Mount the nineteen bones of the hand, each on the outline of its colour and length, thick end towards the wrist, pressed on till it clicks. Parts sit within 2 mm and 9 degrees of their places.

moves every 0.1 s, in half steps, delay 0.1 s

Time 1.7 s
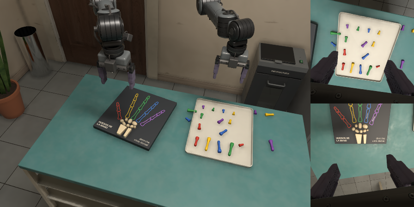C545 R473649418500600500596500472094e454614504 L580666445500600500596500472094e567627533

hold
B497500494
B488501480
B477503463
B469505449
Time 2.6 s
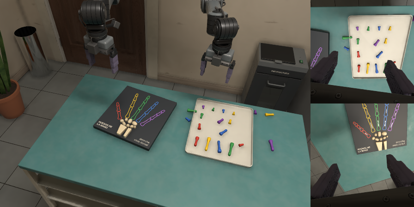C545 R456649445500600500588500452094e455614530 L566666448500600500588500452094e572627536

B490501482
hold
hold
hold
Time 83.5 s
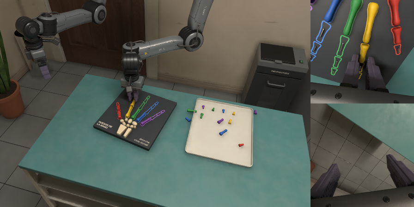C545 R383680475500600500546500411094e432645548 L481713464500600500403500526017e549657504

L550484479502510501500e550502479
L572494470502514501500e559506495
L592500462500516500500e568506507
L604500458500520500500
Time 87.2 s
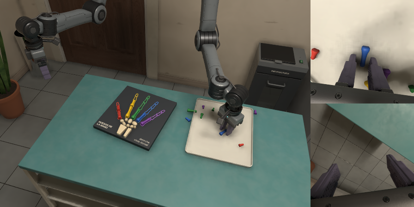C545 R383680475500600500546500411094e432645548 L584722422500600501443500582026e565658504

hold
hold
hold
hold
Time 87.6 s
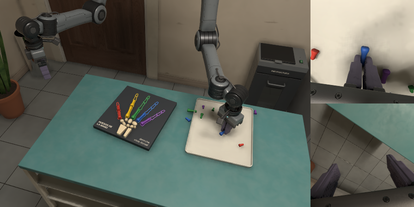C545 R383680475500600500546500411094e432645548 L584722422500600501443499582009e565658504

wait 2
L500492500
L500482500
L502470501
L499460502
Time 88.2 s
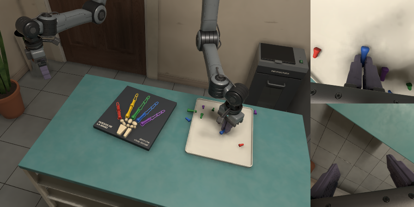C545 R383680475500600500546500411094e432645548 L584720422500600501443500582009e567658504

L488456504500498500500
L471458509500496500500
L447470520500494500500
L422482530499492502500
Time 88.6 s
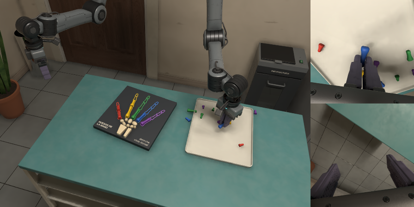C545 R383680475500600500546500411094e432645548 L579710423501600500441500581009e575658507

L403492536501490503500
L391498540502490501500
L386498541500490500500
L386500543499488502500
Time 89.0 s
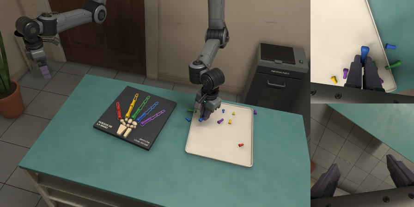C545 R383680475500600500546500411094e432645548 L557709432501600500435500576009e579658510

L386500541499488502500
L384500540502488501500
L386500541502488501500
L386500541500488500500
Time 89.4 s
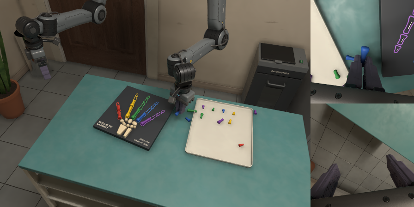C545 R383680475500600500546500411094e432645548 L531709441501600501428500570009e578658508

L389500540499488502500
L396500536499490502500
L416506530500492500500
L439514523500494500500
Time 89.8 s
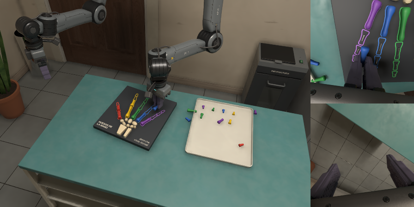C545 R383680475500600500546500411094e432645548 L507709449501600500423500563009e569658503

L463518515
L483516507499498502500
L496512501
L500508500
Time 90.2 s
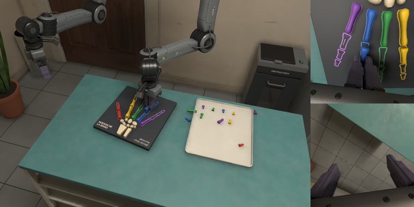C545 R383680475500600500546500411094e432645548 L500713452500600500421500561009e562658505

hold
hold
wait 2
L500506500
L500512500
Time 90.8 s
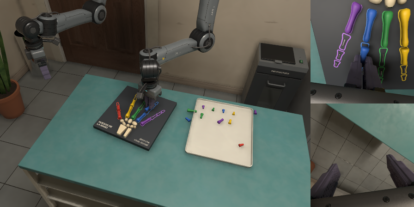C545 R383680475500600500546500411094e432645548 L500713452500600500421500561009e561658506

L500514500
L500514500
L502512501
L499508502
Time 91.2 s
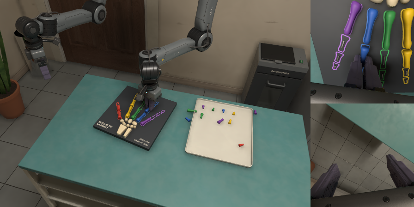C545 R383680475500600500546500411094e432645548 L500716452500600500421500561009e558659508

L500508500
L500506500
L502504501
hold
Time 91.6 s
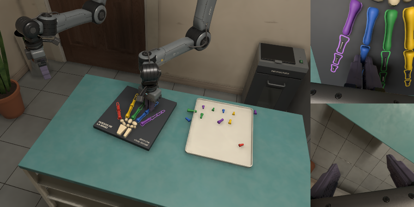C545 R383680475500600500546500411094e432645548 L500718452500600500421500561009e557659510

hold
L504508501
L505514504
L505518504
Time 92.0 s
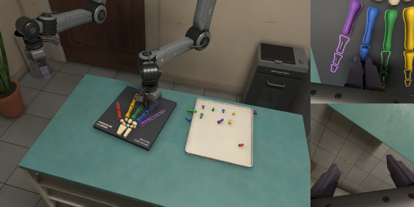C545 R383680475500600500546500411094e432645548 L500718452499600500421500561009e557659511

L506520506
L508522507
hold
L505512504
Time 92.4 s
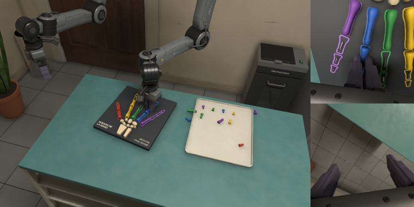C545 R383680475500600500546499411094e432645548 L500718452499600499421500562009e556659512

L502502501503500497510
L502500501503500497508
hold
R500500500
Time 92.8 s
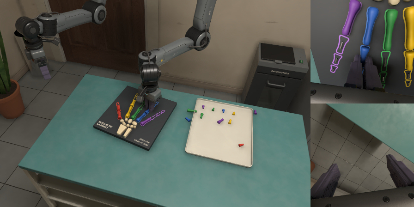C545 R383680475500600500546500411094e432646548 L500718452500600500421500562012e557659510

L498500499500500500500
L498500499
L500500500
hold
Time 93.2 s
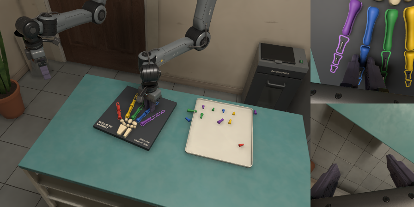C545 R383680475500600500546500411094e432645548 L500718452500600501421500561017e556659510

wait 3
L500492500
L500484500
L501474498
L503466499499500502506
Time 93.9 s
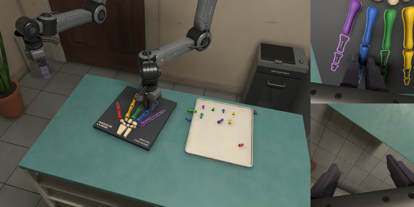C545 R383680475500600500546500411094e432645548 L500717452500600500421500562017e558659508

L514466496
L529472495500502500500
L554484491501506498500
L576494488500506500500
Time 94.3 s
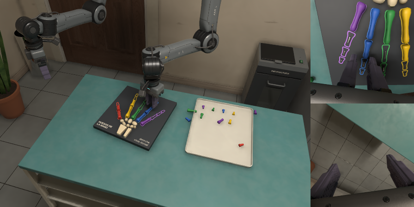C545 R383680475500600500546500411094e432645548 L504709451500600500422500562023e566658503

L598500485500508500500e554504540
L610500483500508500500e551502547
L615500481500508500500e544500543
L613500478500510500500e535500540
